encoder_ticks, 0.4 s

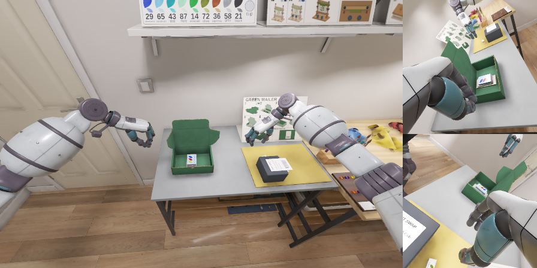R joints 61 47 -42 72 97 -90 -84, 707 -369 932, 1 0 -100, -13 99 0, 53, tips 22 21 153, 30 94 155, 6 95 154. L joints 55 52 -39 103 89 -70 -37, 651 219 1019, 3 -8 -100, -32 94 -9, 0, tips 21 -50 153, 30 -65 155, 6 -63 154. Torso joints 540. Base. Camera 149 -7 1524, 74 -6 -67, -8 -100 0
2745,2582,1569,2868,3146,1028,1090,53,22,21,153,30,94,155,6,95,154,2670,2638,1609,3222,3064,1249,1623,0,21,-50,153,30,-65,155,6,-63,154,540,0,0,2048

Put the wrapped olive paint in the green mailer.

2765,2594,1571,2795,3150,990,1014,53,22,22,153,30,94,155,6,94,155,2669,2638,1610,3222,3064,1249,1622,0,22,-53,152,30,-62,154,6,-63,154,540,0,0,2048
